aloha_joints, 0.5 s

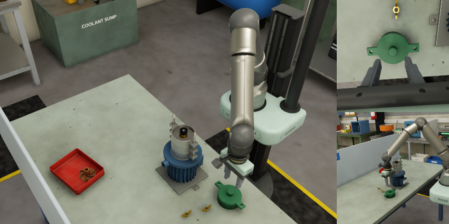R joints -14 30 25 108 -17 46 51, 446 270 116, 0 0 -100, -6 -100 0, 44. Torso joints 461. Base. Camera 1121 710 1117, -49 -57 -66, -76 65 1
[-0.245, 0.519, 0.432, 1.887, -0.292, 0.800, 0.897, 0.40, 0.461, 0.000, 0.000, 0.000]

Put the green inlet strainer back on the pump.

[-0.260, 0.556, 0.412, 1.899, -0.313, 0.752, 0.912, 0.40, 0.461, 0.000, 0.000, 0.000]
